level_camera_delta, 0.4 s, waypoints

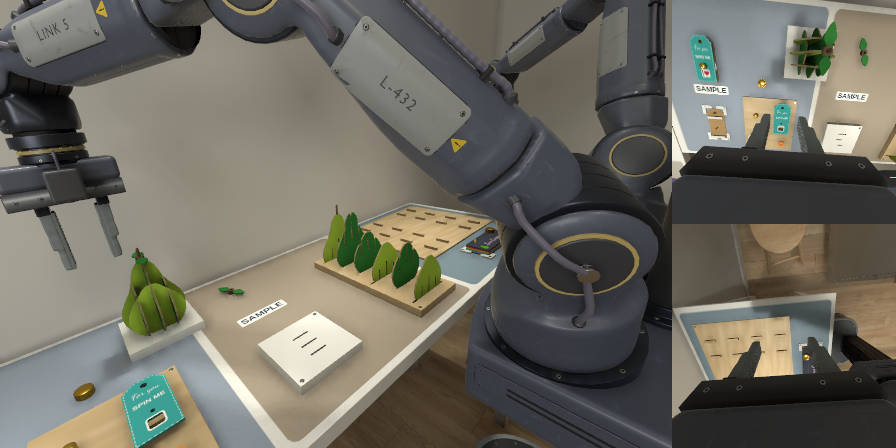R 471 136 936, 0 100 1, 67 0 -74, 67. L -337 140 367, 1 100 0, 74 -1 67, 39. Base. Camera 343, -3 32 95, 100 8 0

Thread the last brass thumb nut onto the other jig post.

R500500500499500500500 L440570470500469501500 B500500500
